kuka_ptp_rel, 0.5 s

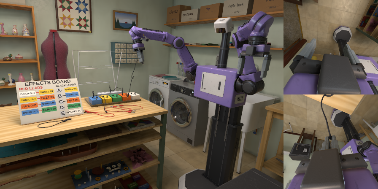R joints 153 8 -21 56 69 -141 94, 500 -363 1294, -15 26 -95, -86 -51 0, 11. L joints 170 -20 -47 93 59 -115 -6, 382 394 1304, 0 0 -100, 0 -100 0, 94. Torso joints 774. Base. Camera 1233 856 1413, -50 -82 -26, -86 51 3

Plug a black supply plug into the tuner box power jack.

R: PTP_REL {A1 -1.03, A2 0.33, A3 0.42, A4 -1.32, A5 0.47, A6 -0.72, A7 0.90}
R: GRIP(0.0)
L: PTP_REL {A1 -0.62, A2 0.32, A3 0.17, A4 -0.62, A5 0.11, A6 0.01, A7 0.33}
SET_base({forward -73.1, left 0.0, turn_left 0.01})
